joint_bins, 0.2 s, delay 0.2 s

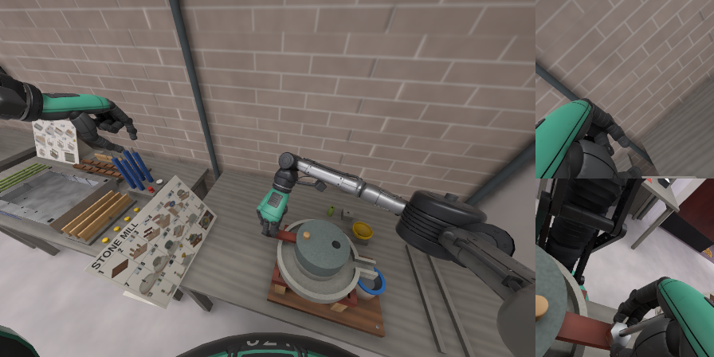R joints 62 20 -76 71 101 -91 -100, 403 -24 285, -1 0 -100, -84 55 0, 20, tips 13 30 124, 24 64 125, 6 65 125, -10 40 64, -21 39 57. L joints 17 60 16 118 78 -80 -1, 448 330 579, 23 -11 -97, -88 41 -26, 13, tips 15 -27 124, 15 -68 125, 7 -43 74, -10 -40 66, -22 -39 59. Torso joints 446. Base. Head 0 42. Camera 85 0 792, 74 0 -67, 0 -100 0

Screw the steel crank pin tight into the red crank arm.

117 151 132 162 108 169 195 13 128 128 128 128 128 128 128 128 128 128 128 127 128 128 127 128 128 128 128 128 128 128 36 128 128 128 128 128 128 128 128 128 128 128 128 128 128 128 128 128 128 128 128 128
